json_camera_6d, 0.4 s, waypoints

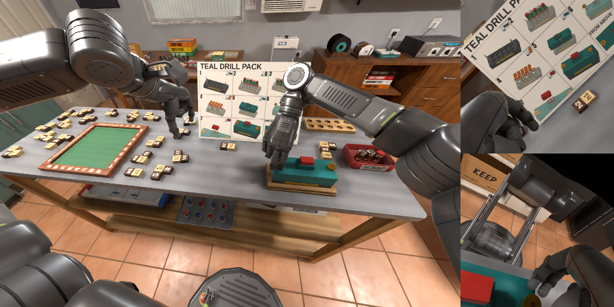R 149 22 467, 3 68 73, -47 65 -60, 32, tips 15 24 124, 24 70 126, 6 70 125, -10 40 66, -21 39 60. L -125 -78 420, 3 69 73, -31 70 -65, 39, tips 15 -9 124, 15 -83 125, 7 -43 74, -10 -40 66, -22 -39 60. Base. Head 18 40. Camera 419, -4 -68 -73
{"right": {"position": [0.149, 0.022, 0.467], "rotation": [0.883, 0.324, -0.339, -0.468, 0.653, -0.595], "gripper": 0.032, "thumb": [0.015, 0.024, 0.124], "index": [0.024, 0.070, 0.126], "middle": [0.006, 0.070, 0.125], "ring": [-0.010, 0.040, 0.066], "little": [-0.021, 0.039, 0.060]}, "left": {"position": [-0.125, -0.078, 0.420], "rotation": [0.950, 0.202, -0.236, -0.309, 0.699, -0.645], "gripper": 0.039, "thumb": [0.015, -0.009, 0.124], "index": [0.015, -0.083, 0.125], "middle": [0.007, -0.043, 0.074], "ring": [-0.010, -0.040, 0.066], "little": [-0.022, -0.039, 0.060]}, "base": [0.000, 0.000, 0.000], "head": [0.315, 0.700]}

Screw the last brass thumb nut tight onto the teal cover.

{"right": {"position": [0.149, 0.022, 0.468], "rotation": [0.883, 0.318, -0.346, -0.468, 0.655, -0.593], "gripper": 0.027, "thumb": [0.015, 0.027, 0.124], "index": [0.024, 0.066, 0.126], "middle": [0.006, 0.066, 0.125], "ring": [-0.010, 0.040, 0.066], "little": [-0.021, 0.040, 0.059]}, "left": {"position": [-0.125, -0.078, 0.420], "rotation": [0.951, 0.202, -0.236, -0.309, 0.699, -0.645], "gripper": 0.039, "thumb": [0.015, -0.010, 0.124], "index": [0.015, -0.083, 0.125], "middle": [0.007, -0.044, 0.073], "ring": [-0.010, -0.040, 0.066], "little": [-0.021, -0.039, 0.060]}, "base": [0.000, 0.000, 0.000], "head": [0.314, 0.700]}
